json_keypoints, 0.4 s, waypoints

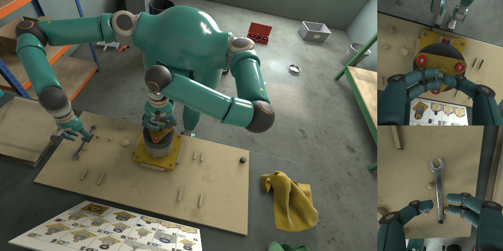R 460 -301 54, 0 1 -100, 1 -100 -1, 22, tips 0 -20 130, 12 19 131, -12 19 131. L 390 9 175, 0 0 -100, -21 98 0, 2, tips 0 12 129, 12 -9 131, -12 -6 130. Base. Camera 774 139 766, -59 -4 -81, -23 97 12
{"right": {"points": [459.7, -302.1, 174.3, 459.9, -280.3, 54.5, 460.3, -322.4, 54.2], "thumb": [0.0, -20.1, 129.6], "index": [11.5, 18.9, 130.9], "middle": [-11.5, 19.3, 131.1]}, "left": {"points": [390.4, 8.8, 294.9, 387.6, 19.7, 175.0, 392.3, -1.5, 174.9], "thumb": [0.0, 11.7, 129.0], "index": [11.5, -9.0, 130.7], "middle": [-11.5, -5.5, 129.6]}, "base": [0.0, 0.0, 0.000]}

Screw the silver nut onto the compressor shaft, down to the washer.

{"right": {"points": [459.5, -302.3, 173.8, 459.6, -280.2, 53.9, 460.0, -322.8, 53.6], "thumb": [0.0, -20.7, 129.6], "index": [11.5, 19.0, 130.8], "middle": [-11.5, 19.4, 131.0]}, "left": {"points": [389.8, 7.8, 295.9, 387.0, 17.9, 175.9, 390.9, -1.7, 175.8], "thumb": [0.0, 8.7, 127.0], "index": [11.5, -4.5, 128.6], "middle": [-11.5, -3.5, 128.9]}, "base": [0.1, 0.1, 0.000]}
